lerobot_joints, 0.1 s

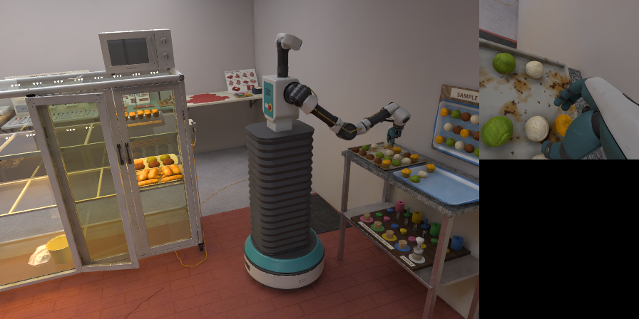R joints 44 15 70 45 -95 -56, 593 -259 86, 0 0 -100, 51 86 0, 56, tips 15 11 124, 23 82 125, 6 82 125, -10 40 66, -22 39 59. Torso joints 394. Base. Camera -850 -1792 807, 28 88 -38, 95 -32 -5
{"j1.pos": 44.3, "j2.pos": 15.1, "j3.pos": 70.4, "j4.pos": 45.2, "j5.pos": -95.4, "j6.pos": -55.9, "grip.pos": 58, "thumb_x.pos": 14.8, "thumb_y.pos": 11.1, "thumb_z.pos": 124.2, "index_x.pos": 23.3, "index_y.pos": 81.6, "index_z.pos": 125.5, "middle_x.pos": 6.5, "middle_y.pos": 82.0, "middle_z.pos": 124.8, "ring_x.pos": -10.2, "ring_y.pos": 40.2, "ring_z.pos": 65.6, "little_x.pos": -21.7, "little_y.pos": 39.5, "little_z.pos": 59.1, "t1.pos": 393.6, "forward.pos": 0.0, "left.pos": 0.0, "turn_left.pos": 0.0}

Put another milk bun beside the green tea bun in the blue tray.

{"j1.pos": 43.2, "j2.pos": 14.5, "j3.pos": 66.8, "j4.pos": 44.5, "j5.pos": -91.9, "j6.pos": -58.8, "grip.pos": 52, "thumb_x.pos": 14.8, "thumb_y.pos": 14.6, "thumb_z.pos": 124.3, "index_x.pos": 23.3, "index_y.pos": 80.2, "index_z.pos": 125.5, "middle_x.pos": 6.4, "middle_y.pos": 81.0, "middle_z.pos": 124.8, "ring_x.pos": -10.2, "ring_y.pos": 40.1, "ring_z.pos": 65.6, "little_x.pos": -20.9, "little_y.pos": 39.3, "little_z.pos": 58.7, "t1.pos": 393.6, "forward.pos": 0.0, "left.pos": 0.0, "turn_left.pos": 0.0}
